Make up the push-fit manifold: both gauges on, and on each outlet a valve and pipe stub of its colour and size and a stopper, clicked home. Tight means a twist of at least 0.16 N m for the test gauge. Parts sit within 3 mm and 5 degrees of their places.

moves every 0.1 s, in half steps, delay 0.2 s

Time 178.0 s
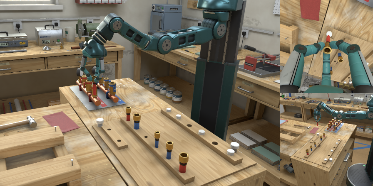C522 R458594516494600496595507532013t500487651i515509652m487507652e529563558

R561504431502484498500t501522488m531487478
R549504447502488498500t501522487i468482474m531487478
R534506467500492498500t501522487m531487478
R521506479500496500500t501522487m531487478
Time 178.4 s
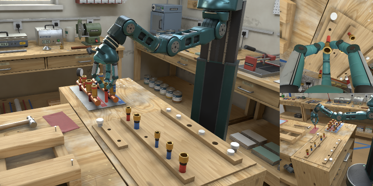C522 R472594499495600497590506544013t500487652i515509652m487507652e536563549

Rt501522487m531487478
R504500497500498500500t501522487m531487478
Rt501522487m531487478
Rt501522487m531487478
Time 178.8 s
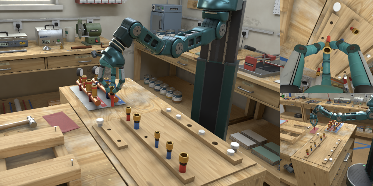C522 R478596494496600497588505547013t500487652i515509652m487507652e539564547

Rt501522487i468482473m531487478
Rt501522487i468481473m531487478
Rt501522487m531487478 B500500497
Rt501522487m531487478 B500500487
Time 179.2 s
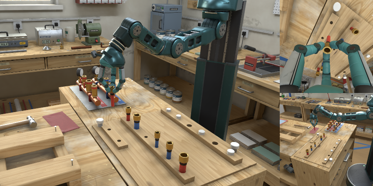C522 R478596494496600497588505548013t500487652i515509651m487507652e539564547

Rt501522487m531487478 B500500472
R496500503t501522487m531487478 B500500457
R495500505t501522487m531487478 B500500444
Rt501522487m531487478 B500500434
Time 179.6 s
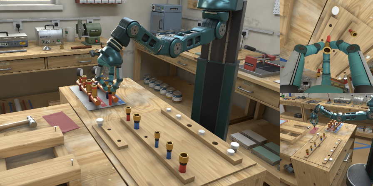C522 R474595498496600497589505545013t500487652i515509651m487507652e536564549

R499500504500502500500t501522487m531487478 B500500427
Rt501522487m531487478 B500500424
Rt501522487m531487478 B500500422
R500498500t501522487m531487478 B500500424
